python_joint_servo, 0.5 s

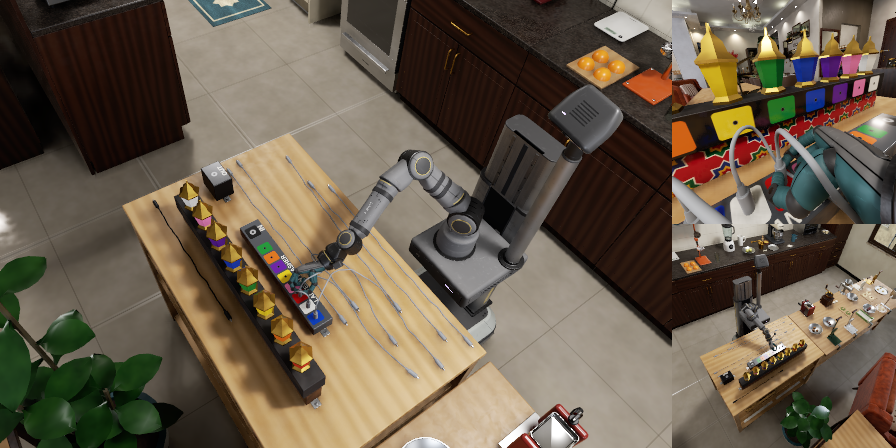R joints 60 45 62 100 -121 20 150, 653 -79 61, 60 48 -64, 63 -77 2, 3, tips 15 27 91, 16 48 92, 5 37 54. Torso joints 415. Base. Camera 1069 573 1444, -38 -47 -80, -82 57 5
arm.servo_j([1.041, 0.793, 1.077, 1.746, -2.114, 0.349, 2.616])
arm.gripper.move(0.003)
arm.move_thumb(0.015, 0.027, 0.091)
arm.move_index(0.016, 0.048, 0.092)
arm.move_middle(0.005, 0.037, 0.054)
torso.move(0.415)
base.move(0.000, 0.000, 0.000)

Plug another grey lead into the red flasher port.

arm.servo_j([1.061, 0.844, 1.110, 1.765, -2.230, 0.394, 2.674])
arm.gripper.move(0.001)
arm.move_thumb(0.020, 0.055, 0.069)
arm.move_index(0.022, 0.023, 0.070)
arm.move_middle(0.006, 0.037, 0.053)
